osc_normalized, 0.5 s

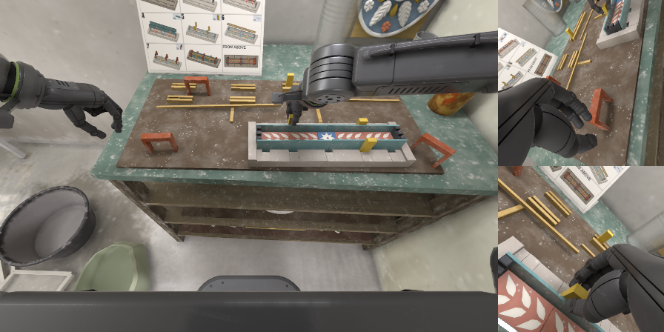R 508 -109 821, -1 1 -100, 100 3 -1, 10, tips 13 28 104, 20 50 105, 6 50 105, -8 34 48, -18 34 44. L 413 280 881, 0 0 -100, -70 71 0, 15, tips 12 -25 105, 20 -53 106, 5 -53 105, -9 -34 55, -18 -33 50. Base. Head 0 56. Camera 124 1 1183, 56 0 -83, 0 -100 0

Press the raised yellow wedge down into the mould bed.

[0.002, -0.004, 0.127, 0.000, 0.000, 0.000, 0.44, -0.001, -0.042, 0.001, 0.001, 0.040, 0.000, 0.001, 0.044, 0.001, 0.001, 0.000, 0.033, 0.004, -0.007, 0.018, 0.000, 0.000, 0.000, 0.000, 0.000, 0.000, 0.62, 0.000, 0.000, 0.000, 0.000, 0.000, 0.000, 0.000, 0.000, 0.000, 0.000, 0.000, 0.000, 0.000, 0.000, 0.000, 0.000, 0.000, 0.000, 0.000, 0.000]
